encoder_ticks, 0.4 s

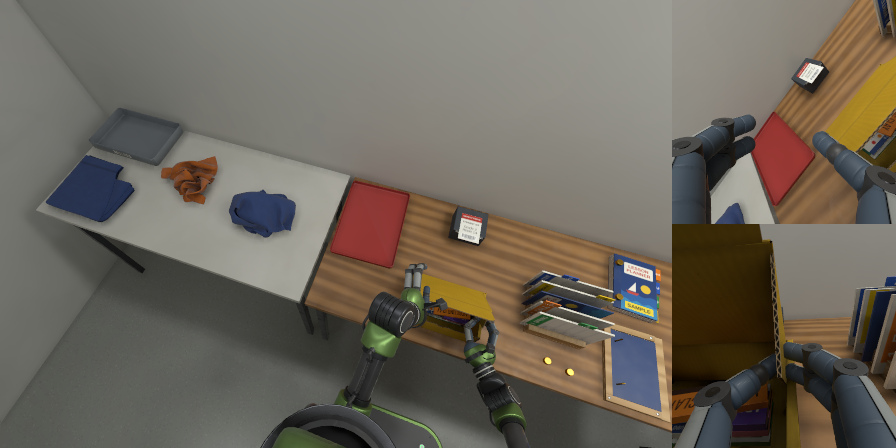R joints -8 -3 53 129 -47 -51, 551 -108 109, 100 4 -9, 4 -100 3, 0, tips 0 -8 144, 12 6 145, -12 6 146. L joints -6 -13 129 23 -89 26, 520 127 343, 87 -13 -47, -46 -52 -72, 54, tips 0 36 146, 12 -35 147, -12 -35 147. Torso joints 795. Base. Camera 142 231 1228, 46 17 -87, 33 -94 -1
1961,2009,2656,3515,1515,1463,0,0,-8,144,12,6,145,-12,6,146,1979,1902,3513,2308,1036,2346,54,0,36,146,12,-35,147,-12,-35,147,795,0,0,2048

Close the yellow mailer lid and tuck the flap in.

1961,2009,2656,3514,1516,1463,0,0,7,136,12,-11,136,-12,-1,143,1826,2084,3414,2110,841,2365,54,0,36,146,12,-35,146,-12,-35,147,795,0,0,2048
